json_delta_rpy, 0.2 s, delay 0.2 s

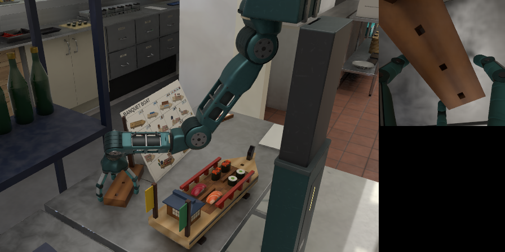R 445 276 25, 0 -1 -100, -80 59 -1, 127, tips 0 -72 153, 62 36 153, -62 36 153. Base. Camera -339 1011 831, 48 -74 -46, -83 -55 2

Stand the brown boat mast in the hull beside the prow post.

{"arm": {"grip": 0.75, "thumb": {"thumb_x": 0.0, "thumb_y": 2.1, "thumb_z": 0.0}, "index": {"index_x": -4.1, "index_y": -2.4, "index_z": -0.1}, "middle": {"middle_x": 3.2, "middle_y": -1.8, "middle_z": -0.1}}}
